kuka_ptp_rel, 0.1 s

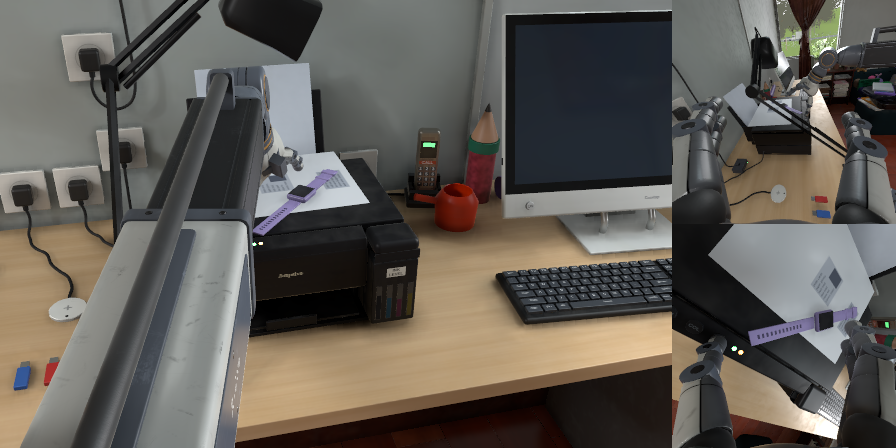R joints -32 91 225 -4 -58 32, 714 234 214, 49 23 -84, 87 -2 49, 126, tips 0 -75 145, 12 74 147, -12 74 147. L joints 71 92 120 86 -109 -9, 419 530 412, 78 -62 -7, -62 -77 -17, 126, tips 0 75 145, 12 -74 147, -12 -74 147. Torso joints 655. Camera -8 -313 696, 74 44 -50, 52 -86 1

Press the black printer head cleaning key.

R: PTP_REL {A1 -0.74, A2 0.32, A3 -1.9, A4 -0.45, A5 -0.39, A6 0.83}
